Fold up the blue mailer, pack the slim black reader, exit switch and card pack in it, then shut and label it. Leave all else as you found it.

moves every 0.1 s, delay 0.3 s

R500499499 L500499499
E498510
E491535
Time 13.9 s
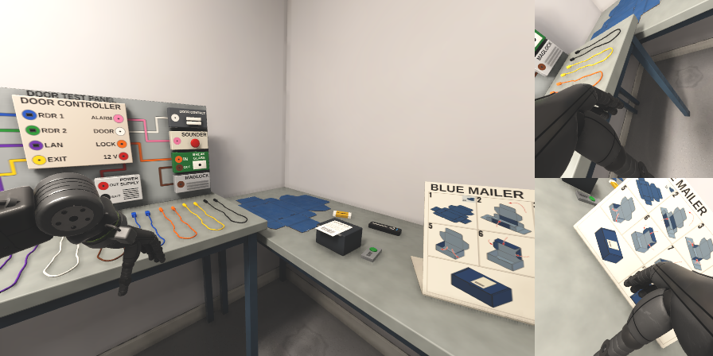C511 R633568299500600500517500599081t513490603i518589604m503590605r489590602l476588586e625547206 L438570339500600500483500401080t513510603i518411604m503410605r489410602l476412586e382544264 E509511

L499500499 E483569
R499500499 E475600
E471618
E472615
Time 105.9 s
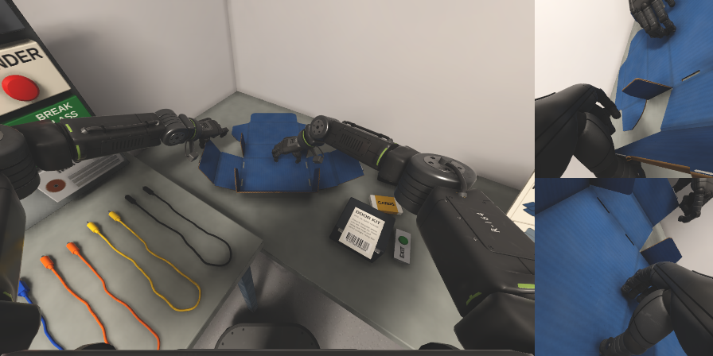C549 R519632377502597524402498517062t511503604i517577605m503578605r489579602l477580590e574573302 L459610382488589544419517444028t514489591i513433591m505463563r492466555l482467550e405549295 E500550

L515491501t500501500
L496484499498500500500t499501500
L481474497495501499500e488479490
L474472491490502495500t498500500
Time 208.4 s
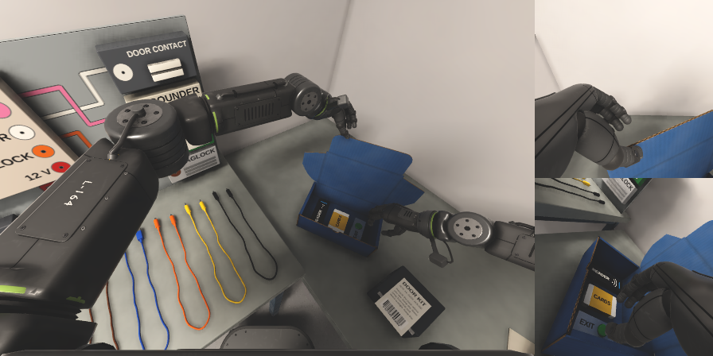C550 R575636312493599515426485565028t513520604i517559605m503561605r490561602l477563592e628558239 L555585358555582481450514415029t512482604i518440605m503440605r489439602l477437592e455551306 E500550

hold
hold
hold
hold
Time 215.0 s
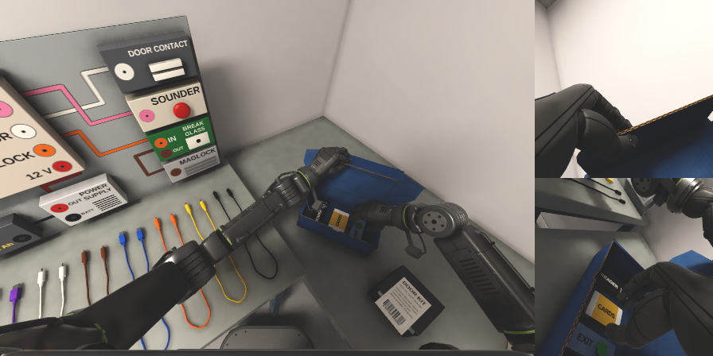C550 R570638315500599515420491559029t513519604i517560605m503560605r490561602l477562592e609604226 L557606347586532540478593471000t513469604i517459605m504457604r490458603l476459592e459613275 E500550

hold
R506497496500505506500 L498495498492500503500t502487496i500503499m500502499r500504498l501501500
R513495493500511511500 L497489495485500506500t501496499i500501500m500501500r500501499l500501500
R518493490500515516500 L495481491480500509500t500501500i500499500m500499500r500499500l500499500
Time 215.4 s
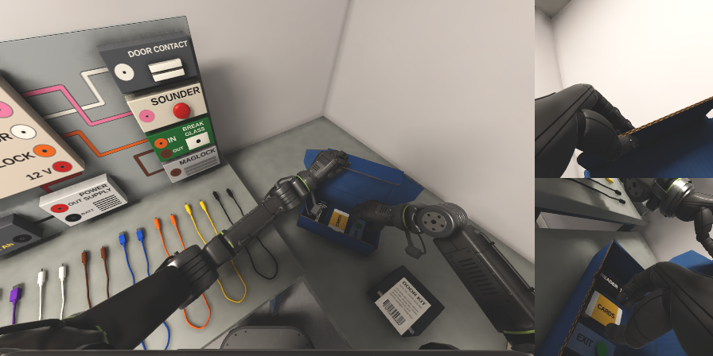C550 R570638315500599515420491559029t513519604i517560605m503560605r490561602l477562592e609604226 L557607347586531541479594473000t513469604i518459605m504457604r490458603l476459592e459614275 E500550

R520493489500517517500 L494476488477500511500m500498500l501500499
R520493489500517518500 L494470488477500511500t500502500i500498501m500498500r500498500l500498500
R521493490500518518500 L494465489477500511500t500502500i500497501m500497500r500497500l500497500
R521493489500517518500 L492460485477500511500t500505499i500493500m500493500r500492500l499492500
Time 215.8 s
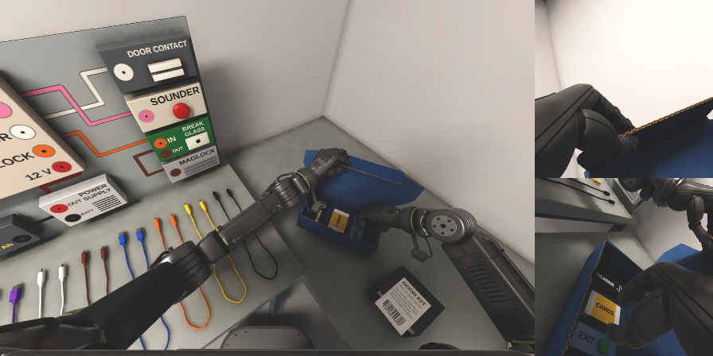C550 R573637313490598516429482568029t513519604i517560605m503560605r490561602l477562592e607604218 L556603345583542536473588460001t514471604i518458605m504457604r489457603l476458592e451611280 E500550

R521492488500517518500 L488459482478500511500t499511500i500483500m500488501r500486500l500483500
R521492488500517518500e482509478 L483470491479498505500i500484500m500487501r501489500
R521493488500518517500 L479485506480496497500t499506501i500487500r500492500l500490500
R521493489500518517500 L476496520480493491500t500501500m500495500r500495500l500494499
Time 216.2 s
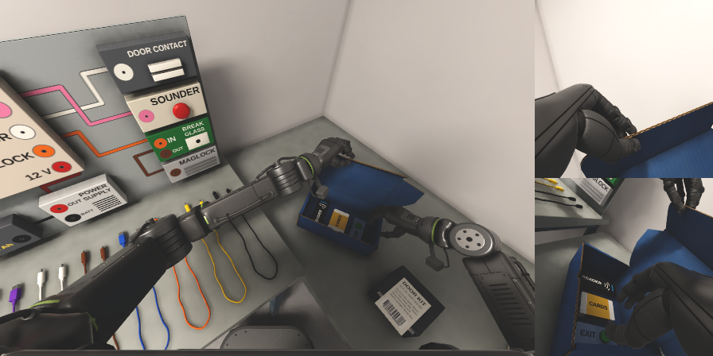C550 R580635310474594520448469580029t513519604i517560605m503560605r490561602l477562592e603606210 L554593341577559523464571439009t513475604i518455606m504452604r489452603l477453592e442598292 E500550

R521493491499517518500 L475502527481492487500
R521493494500517518500 L475503529481491486500
R522493497500517518500 L475504529482490486500l500499500
R523493499500517518500 L475504529482490486500
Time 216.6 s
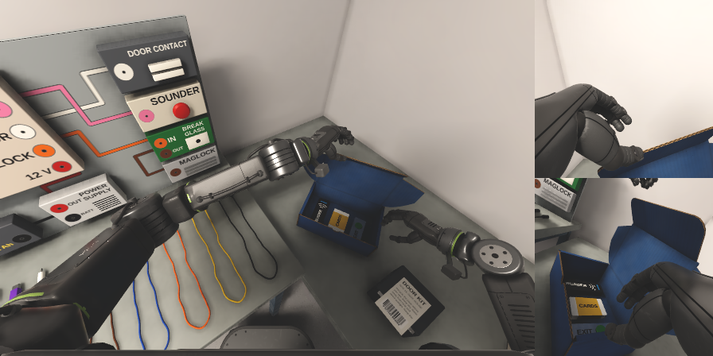C550 R586632307460588526471461587029t513519604i517560605m503560605r490561602l477562592e597608204 L548588343577562513468556423030t513482605i518440606m504440605r490441603l477439592e438594294 E500550

R523492501500517518500 L474504529482490487500
R523492502500517518500 L475504528481490486500
R523492502500517518500 L475506528481490487500
R523493501500518518500 L477519527482491487500
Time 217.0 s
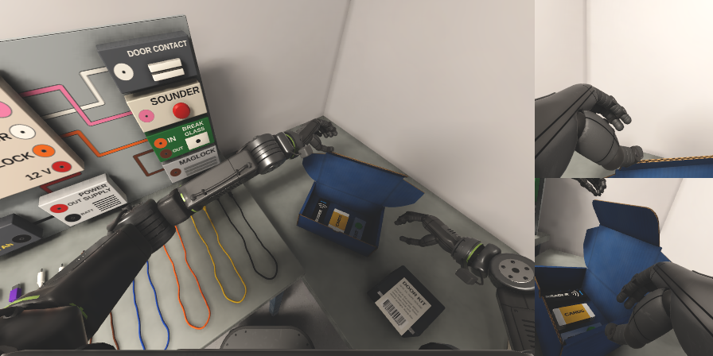C550 R593630307449579534496458591029t513519604i517560605m503560605r490561602l477562592e593611201 L541589353585552509484542411029t513482604i518439606m504440605r490439603l477438591e436597291 E500550

R523492501500518518500 L478536525484491488500
R523492501500518518500 L479552523485492489500
R523492501500517518500 L479560522486492489500
R523492501500517518500 L480564522486492489500
